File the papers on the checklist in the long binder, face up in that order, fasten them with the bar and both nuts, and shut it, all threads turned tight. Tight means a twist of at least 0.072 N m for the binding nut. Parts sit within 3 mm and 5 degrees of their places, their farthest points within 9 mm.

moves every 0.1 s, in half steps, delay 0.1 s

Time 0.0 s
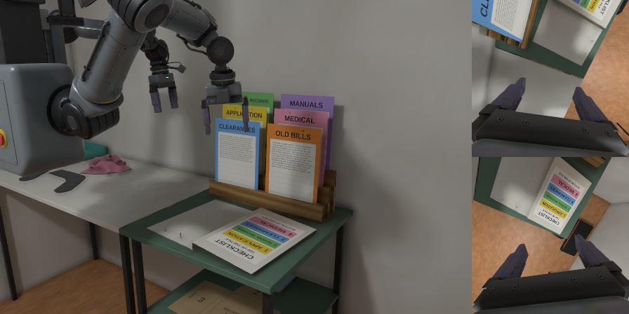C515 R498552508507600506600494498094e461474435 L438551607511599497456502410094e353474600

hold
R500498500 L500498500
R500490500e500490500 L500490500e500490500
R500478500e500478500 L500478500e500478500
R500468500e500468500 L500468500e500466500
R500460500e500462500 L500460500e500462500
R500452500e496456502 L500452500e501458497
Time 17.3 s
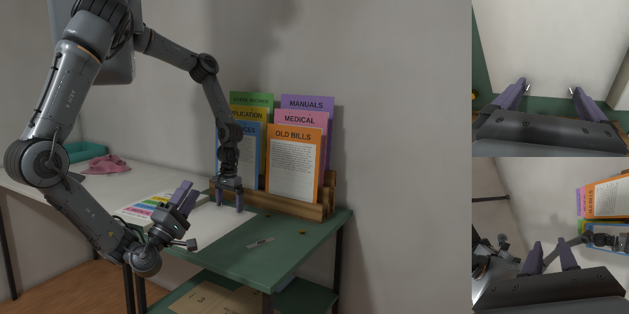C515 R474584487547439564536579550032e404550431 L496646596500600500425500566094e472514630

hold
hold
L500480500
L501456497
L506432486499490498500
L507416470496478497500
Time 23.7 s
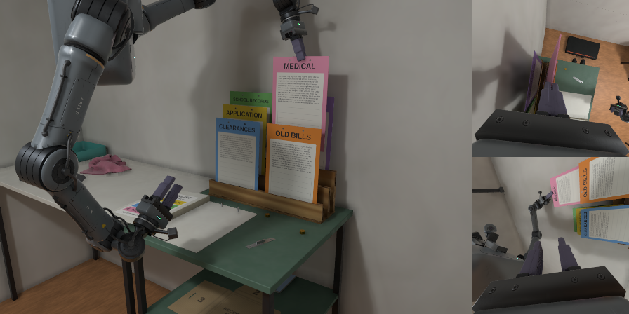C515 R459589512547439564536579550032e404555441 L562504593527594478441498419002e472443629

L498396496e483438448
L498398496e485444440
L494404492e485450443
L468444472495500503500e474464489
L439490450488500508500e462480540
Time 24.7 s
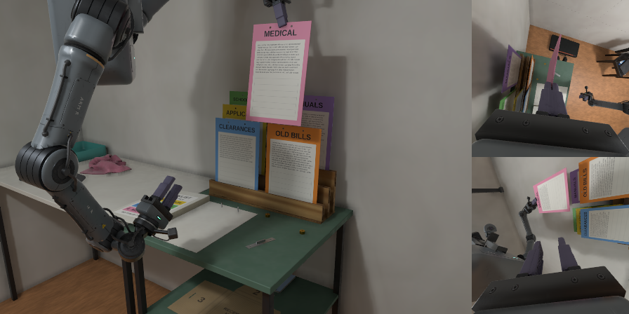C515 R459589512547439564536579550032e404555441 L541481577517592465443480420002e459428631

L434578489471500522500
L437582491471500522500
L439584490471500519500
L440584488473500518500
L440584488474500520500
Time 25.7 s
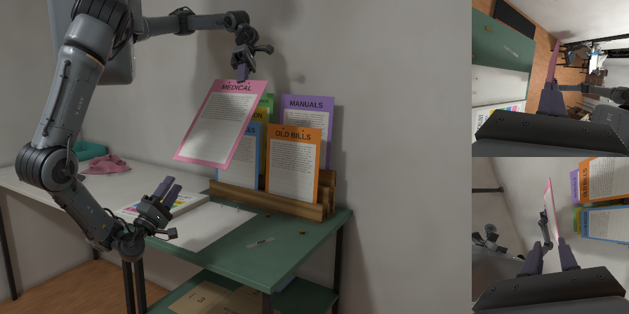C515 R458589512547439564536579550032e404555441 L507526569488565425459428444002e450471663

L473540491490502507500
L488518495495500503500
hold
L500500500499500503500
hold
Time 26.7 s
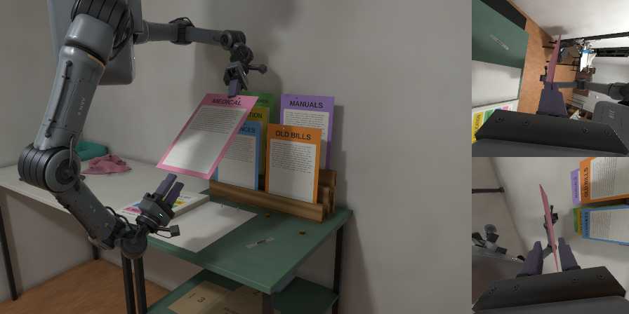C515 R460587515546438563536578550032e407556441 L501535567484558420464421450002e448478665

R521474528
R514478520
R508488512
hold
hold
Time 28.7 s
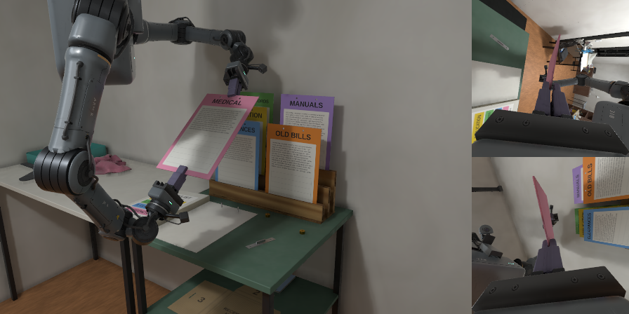C515 R465582522546438563537578550002e415556437 L501535566484558420463422450016e448478665

hold
L503494510
L504482525
R499506503498500501500 L507484546505500497500
R495520507494500505500 L508502565515500490500
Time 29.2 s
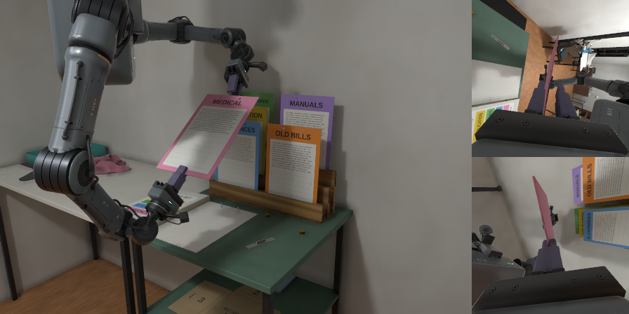C515 R465582522546438564537579550002e415556437 L501533570484559420463422450024e446477666

R491536513486500512500 L507520575523500484500
R487552518479498515500 L506534573526500480500
R483562520473498518500 L506542569528500479500e477478507
R482566522471500519500 L506544569530500480500e477482512
R482568522472500521500 L505540572530500480500
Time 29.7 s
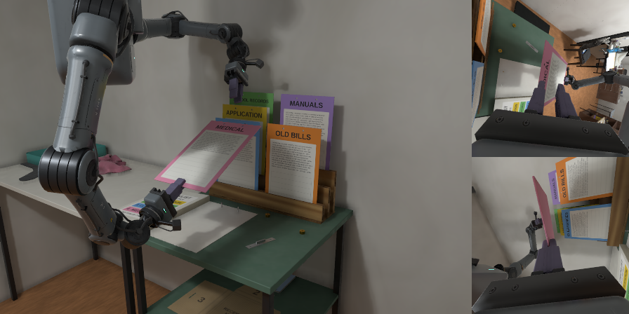C515 R461597527554462575522593530002e420555433 L504542592498579438451445432024e438471669

R482568522472500521500 L505540572530500480500
R481570521471498519500 L507540571529500478500
R481576521471498519500 L507540571529500478500
R480584522476500519500 L506538569529500478500
R480590522480500517500 L505536567529500481500
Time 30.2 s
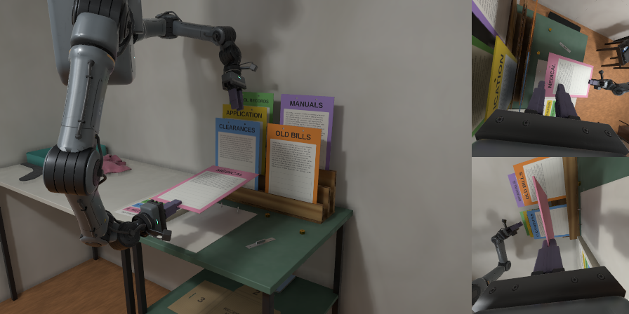C515 R457616532558493581504600505002e421555433 L505552610514591460443474422024e432471672

R482582518484500513500 L505530558523500484500
R488562513489500505500 L505522540518500486500
R493536508495500503500 L501514524512500492500
R497514504 L501506511
hold
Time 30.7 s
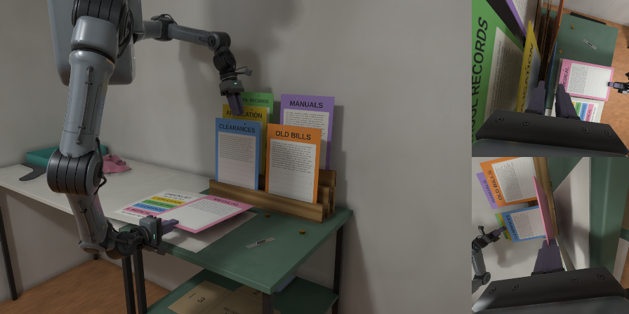C515 R453633536558508581495600494002e418559443 L506558622525594476441495420024e426474674

hold
hold
hold
R500504500 L499516498
R500512500504500498500 L498534496e508504498
R500514500 L497540495502498499500
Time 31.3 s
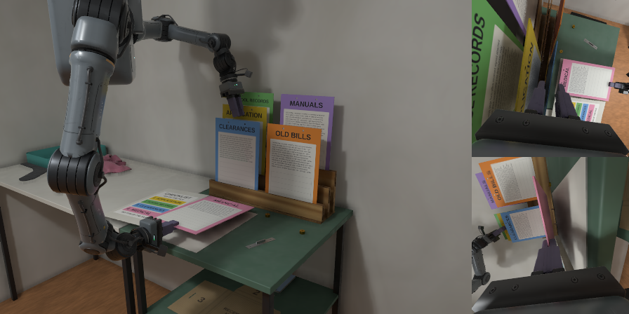C515 R453634536558507581496600494002e418559443 L506561622525594476441495419024e427474673

R500512500 L498534496
R502510499 L496522497500500500500
R502506499
R502506499
R502508499
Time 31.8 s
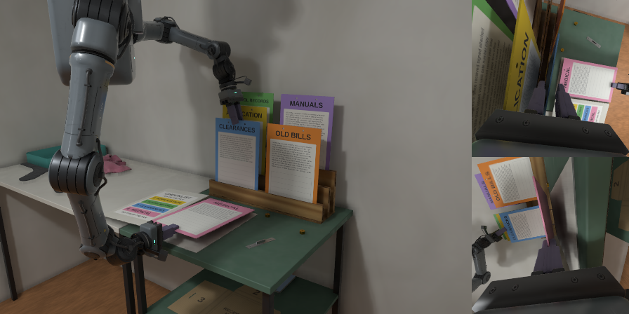C515 R453638536558507581496600495002e416560448 L505567621525594476441495419024e428476673

R502512499
R501516502502500499500
R498514501
R498508501
hold
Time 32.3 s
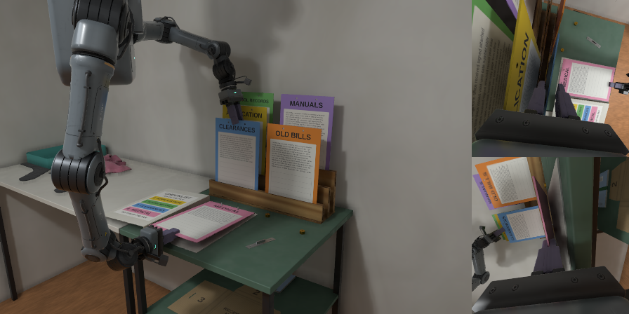C515 R453641536558506581496600495002e416561452 L505567621525594476441495419024e428476673

R500500500
L500500500500500500476
hold
hold
hold
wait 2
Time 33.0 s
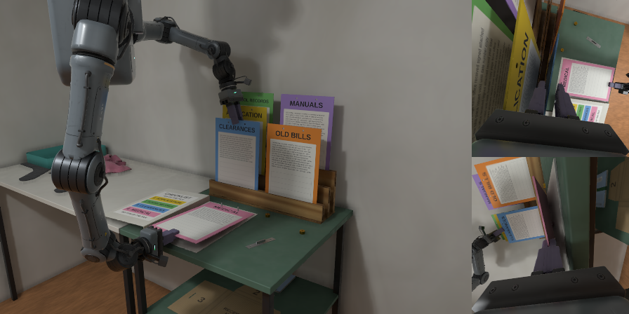C515 R453642536558507581496600495002e415562453 L505567621525594476441495419015e428476673

hold
hold
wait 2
R500498500502500499510 L500478500
L499454498
L501432497502500499500
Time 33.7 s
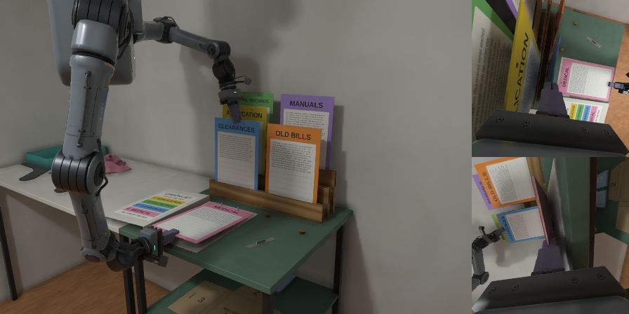C515 R453642536558507581496600495002e415562453 L505565621525594477441495419002e428475673

L498418496
L498412496
L497412490e492466497
L494416467491500505500
R499500498 L491422442481500512500
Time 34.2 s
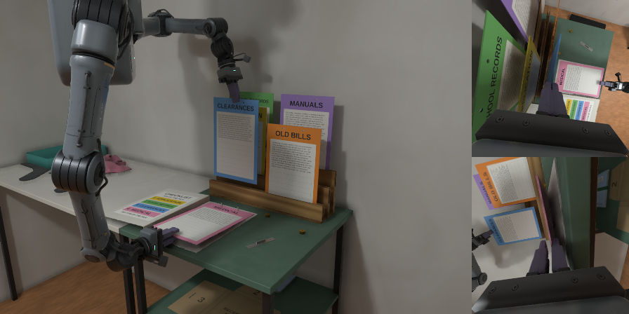C515 R453641536558506581496600495012e415562453 L505543620525594477442496419002e425468673

R489500483 L491436428473500518500
R479500468 L495450424471500522500
R470500455 L498472425471500522500
R470492450503500496500 L502486429470500520500
R486464460512500492500 L501498432468500521500
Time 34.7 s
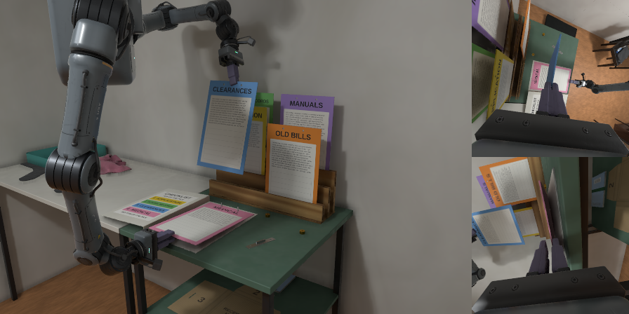C515 R449641530558506581496600496012e412560451 L503528601509589456445467423002e432463670

R506436472521500485500 L501506432471500522500e535512489
R520420477526500480500 L501514428470500520500
R521412480528500479520 L498518425470500520500
R522410478529500478500 L492524423471500522500
R523408479531500477500 L492526426472502521500
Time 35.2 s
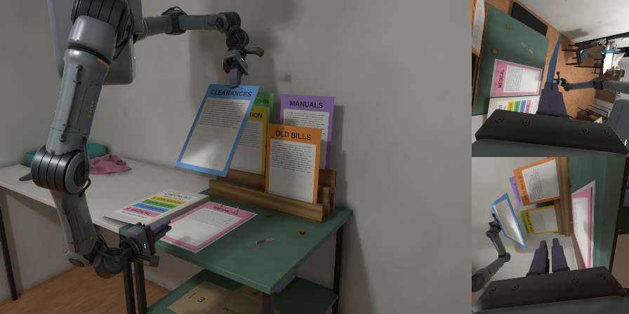C515 R450624521557483580510598514012e410557444 L503530581493573432455436437002e441469668

R523408479532500479500 L493524441479500515500
R522410478530500480500 L494518458485498510500
R520414478529502478500 L496510479491500505500
R519420479528502479500 L499502494
R515436486521500485500
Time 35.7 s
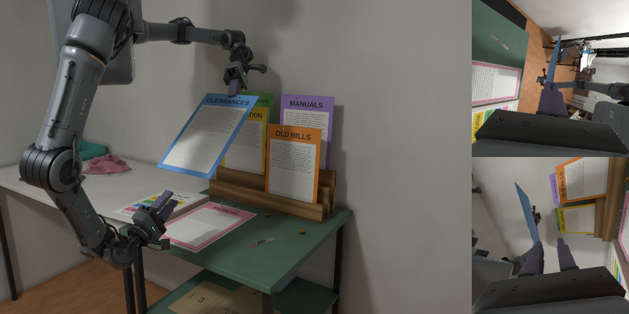C515 R456599515551450570529587540032e406555440 L501535566484558420464421450002e447478665

R510456488515500490500
R505478493509500495500
hold
hold
R500500500
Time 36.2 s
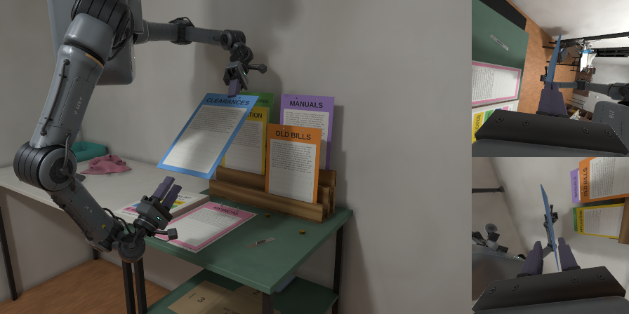C515 R458589512546438564536579550032e404555440 L501535566484558420463421450002e447478665

R501498502 L500500500499500503500
R507490510
R515482521 L500500500498500501500
R522474529501500497500
R525470532
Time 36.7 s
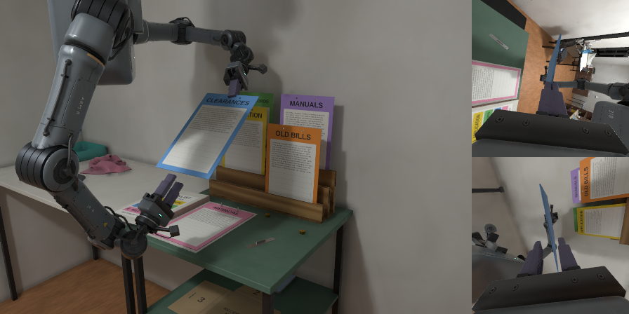C515 R460587514546438564536579550032e406555439 L501535566484558420464421450002e448478665

R522474529
R515480521 L500498500
R508490512
hold
hold
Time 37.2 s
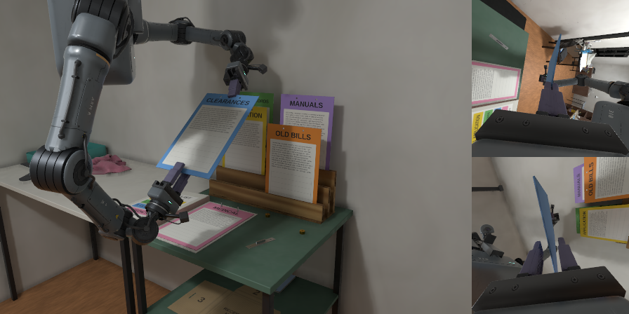C515 R465581521545437563537578551032e414556436 L501535567484558420464421450002e448478665

R500500500500500500468
R500500500
hold
hold
hold
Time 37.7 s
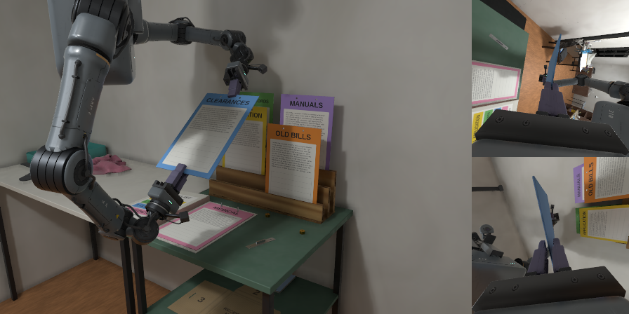C515 R465581521545437563537578551007e414556436 L501535567484558420464421450002e448478665

hold
hold
hold
L500500500500500500522
hold
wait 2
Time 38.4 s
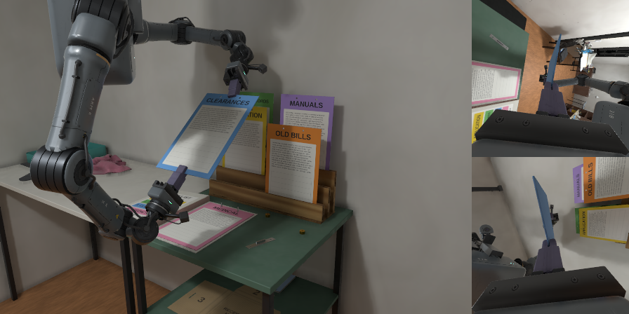C515 R465581521546438564537578550002e414555436 L501535566484558420464421450002e448478665

hold
hold
hold
hold
L503494510
R500498500 L505482527
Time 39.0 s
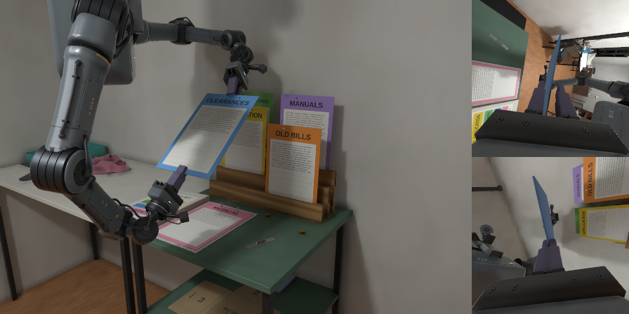C515 R465581521545438564537578550002e414555436 L501535566484558420464421450024e448478665

R497506504499500503500 L510476551504500496500
R495520507492500506500 L517478574512498489500
R491536513485500510500e518502495 L524482591520498483500e471456510
R488552520479500515500 L526488596525500478500
R487562522475500517500 L528492600527498478500
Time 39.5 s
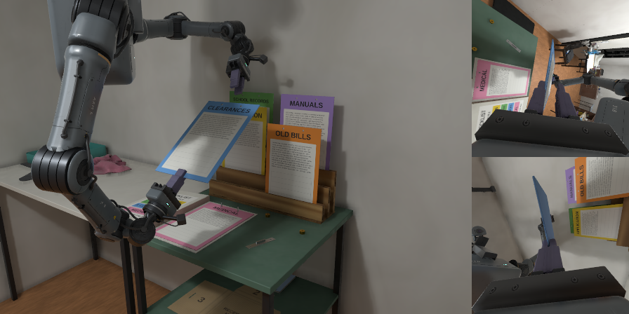C515 R464586523549445568533583545002e416555435 L505530583490565425458429443024e441471668

R482568522471500519500 L526496601529498477500
R482568522472500521500 L529494602529498477500
R482568522472500521500 L528494600529498477500
R481572521471498519500 L529500602529498477500
R480576522472498521500 L528506600529500477500e478486505
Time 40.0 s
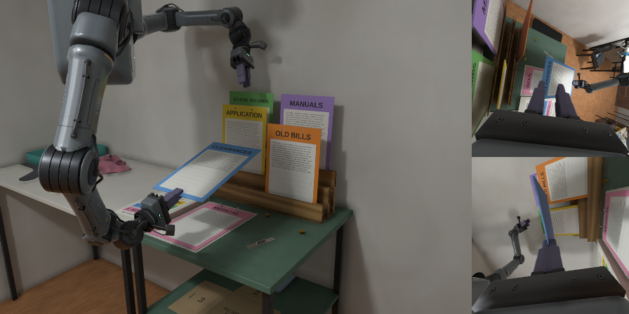C515 R459605529557476578514597520002e420555432 L513528611508583445446457427024e434464670

R480582523476500519500 L528512600529498477500e476492505
R480590523479500515500 L527520598529498477500e477502507
R482584518483500511500 L522522583524498481500
R488562511490500507500 L517518561517498485500
R492536506 L511512535509500491500
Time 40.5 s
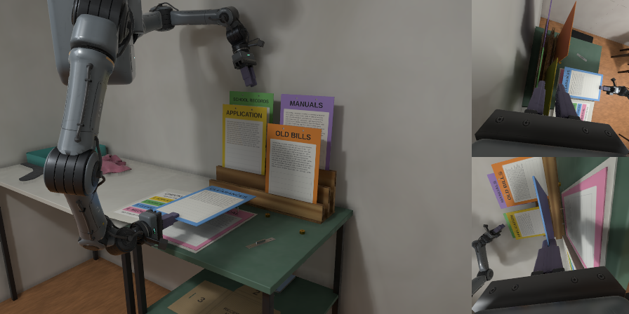C515 R454628535558504581498600496002e418558440 L520532638527590467441488420024e427464672

R497514504500500500500 L505506513505500497500
hold
R502498499
hold
hold
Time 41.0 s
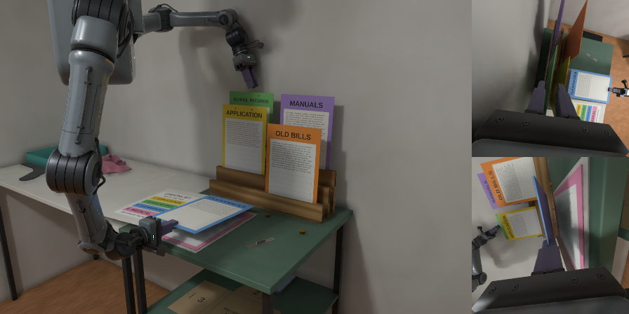C515 R453633536558507581496600494002e417559444 L521534642531591471441495419024e426465672

R502506499 L498516496
R499514498502498499500 L497534495
R497514499 L497540495499500498500
R500512500 L498534496
R503508501 L499520498
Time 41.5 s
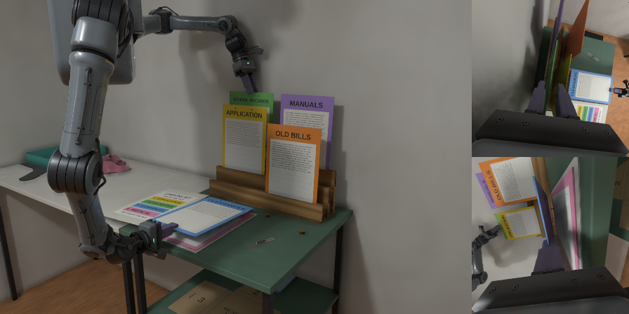C515 R453636535558507582496600495002e417560446 L521540641532590471441495419024e426467673

R503506501 L499506498
R504506498 L500500500
R501506497
R500510500
R498514501 L500500500
